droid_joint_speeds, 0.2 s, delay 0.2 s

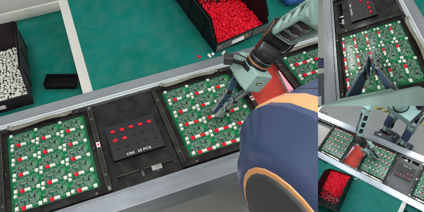R joints -1 42 2 99 36 53 50, 500 158 62, -15 48 -86, 96 30 0, 8. Torso joints 276. Base. Camera -141 300 898, 62 4 -78, -1 -100 -6

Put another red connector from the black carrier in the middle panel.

[-0.01, 0.03, 0.00, -0.05, -0.01, 0.02, 0.02, 0.96, 0.000, 0.000, 0.000, 0.00]
